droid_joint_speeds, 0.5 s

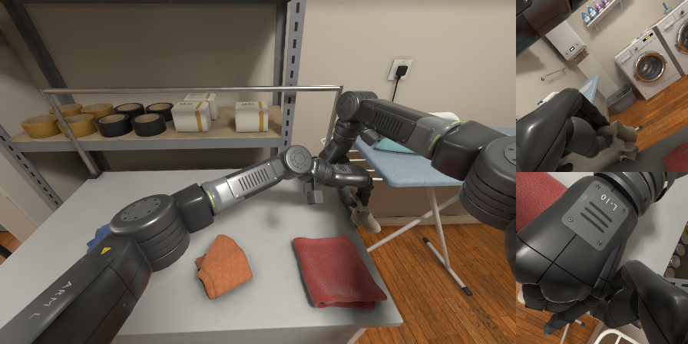R joints 112 22 -108 45 114 -87 -71, 639 -248 893, 1 -51 -86, -2 86 -51, 6, tips 16 28 126, 17 49 125, 4 49 126, -12 47 122, -27 49 109. L joints 90 -6 -79 55 122 -39 -52, 543 -269 905, 1 -51 -86, -2 86 -51, 5, tips 13 -29 125, 19 -49 125, 2 -49 126, -12 -47 122, -28 -90 109. Torso joints 181. Base. Head 0 27. Camera 172 -2 1277, 80 0 -60, 0 -100 0

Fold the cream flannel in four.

[-0.06, -0.21, -0.02, -0.03, 0.04, 0.09, 0.14, 0.99, 0.000, 0.000, 0.000, 0.000, 0.000, 0.000, 0.000, 0.000, 0.000, 0.000, 0.000, 0.000, 0.000, 0.000, 0.000, -0.04, 0.33, -0.05, 0.34, 0.02, 0.03, 0.00, 1.00, 0.000, 0.000, 0.000, 0.000, 0.000, 0.000, 0.000, 0.000, 0.000, 0.000, 0.000, 0.000, 0.000, 0.000, 0.000, -0.001, 0.000, 0.000, 0.000, 0.00, 0.00]
